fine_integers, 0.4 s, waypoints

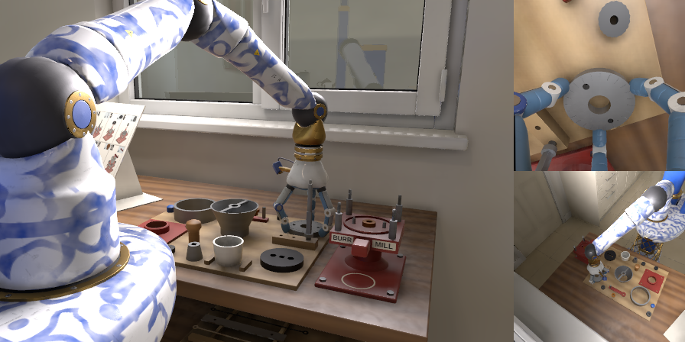R 602 -119 24, 0 0 -100, 61 -79 0, 73, tips 0 -45 146, 38 23 146, -38 22 146. Camera -244 -387 352, 89 41 -23, 42 -91 0
60201,-11897,2408,29738,10113,-38,7322,0,-4481,14607,3846,2269,14620,-3833,2233,14617

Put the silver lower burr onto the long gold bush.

60130,-11928,4789,29737,10114,-38,5822,0,-1664,13761,384,198,13152,-457,253,13202
